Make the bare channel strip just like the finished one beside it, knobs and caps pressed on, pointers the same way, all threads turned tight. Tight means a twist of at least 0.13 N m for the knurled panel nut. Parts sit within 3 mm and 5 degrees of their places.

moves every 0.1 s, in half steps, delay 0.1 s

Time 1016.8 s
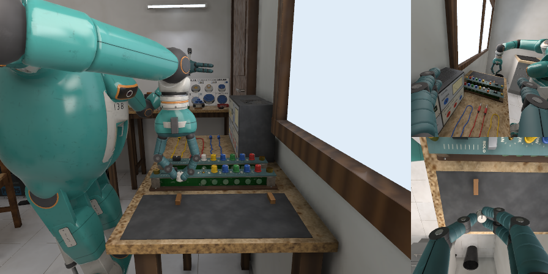C515 R485556387500600499600500491006t500488645i512512646m488512646e446490326 L487495526529508404404495471126t500575645i512426647m488426647e420543565

R529500571502600499500
R527500572502600499500
R528502573502600499500
R529502571502598499500
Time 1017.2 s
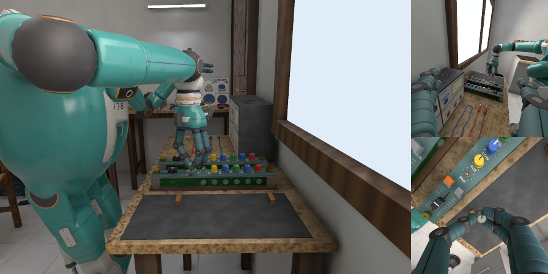C515 R490556401500600500574500432006t500488645i512512646m488512646e456495334 L487496526529508405404495471126t500575645i512426647m488426647e420543565

R526502565502590499500
R521508555499578498500
R515518535499552498500
R508528519502528499500
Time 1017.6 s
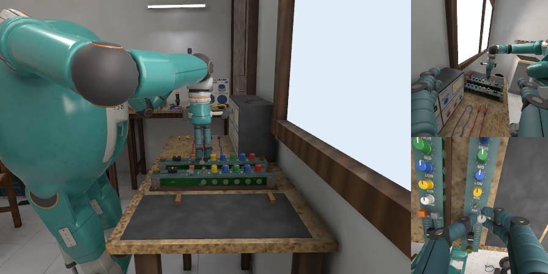C515 R496557416500600499511499401006t500488645i512512646m488512646e466502348 L487496526529508405404495471126t500575645i512426647m488426647e420543565

R501520506t500504499i500496499m500496499
R500508500500502500500
hold
R500500500t500505498
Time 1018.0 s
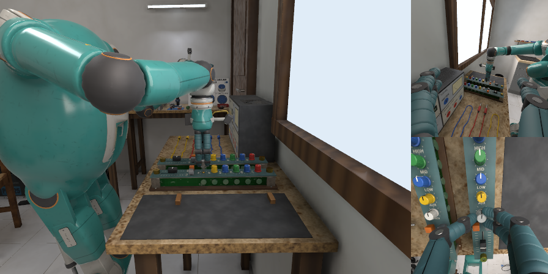C515 R496560417500600500503500400007t500488646i512512646m488512647e466504349 L487495526529508404404495471126t500575645i512426647m488426647e420543565

Rt500507497m500495498
R502498499499490503500t500511495i500492497m500492497
R501500497499482503500t500514493i500489495m500489495
R501502497
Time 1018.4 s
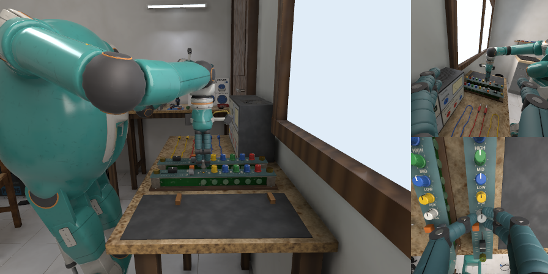C515 R497560417499600499506499400006t500488645i512512646m488512647e466504349 L487495526529508404404495471126t500575645i512426647m488426647e420543565

R499506498500496500500i500488495
R500510500t500513494
R500512500
R500510500
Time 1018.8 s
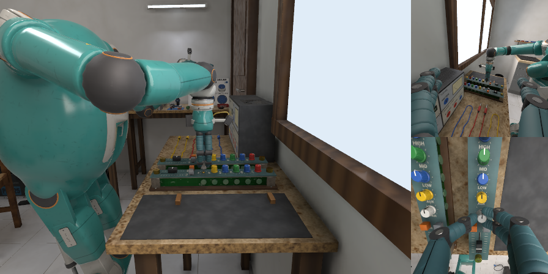C515 R497561417499600499512499401005t500489645i512512646m488511646e466504349 L487495526529508404404495471126t500575645i512426647m488426647e420543565

R502510499
hold
hold
Rt500515493i500487495m500489496
